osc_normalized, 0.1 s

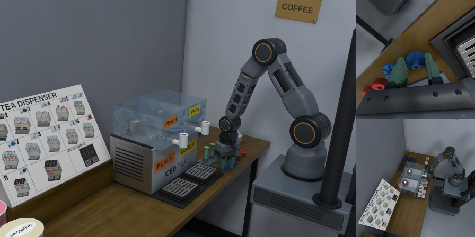R 385 -48 26, 0 0 -100, 50 87 0, 36. Base. Camera -188 1323 733, 49 -81 -33, -85 -53 6

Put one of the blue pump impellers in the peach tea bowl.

[0.000, 0.000, 0.000, 0.000, 0.000, 0.000, 0.24, 0.000, 0.000, 0.000]
